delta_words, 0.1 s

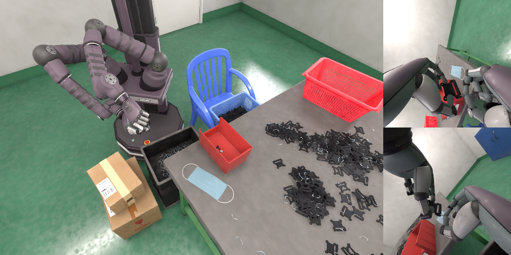R -208 788 617, 98 8 -18, -18 0 -98, 0, tips 17 32 121, 18 45 123, 7 36 71, -9 34 61, -22 34 55. L -196 750 603, 60 79 14, -31 7 95, 18, tips 15 -17 122, 15 -65 123, 7 -36 71, -9 -34 62, -23 -33 56. Camera 1649, 0 79 61, 100 0 0

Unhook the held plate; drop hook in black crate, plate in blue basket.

R left 7 up 2 near 3t500503499i501498498m500500500r500499501l500500500 L right 0 close 15t500497499i501503499m500500500r500500500l500499499
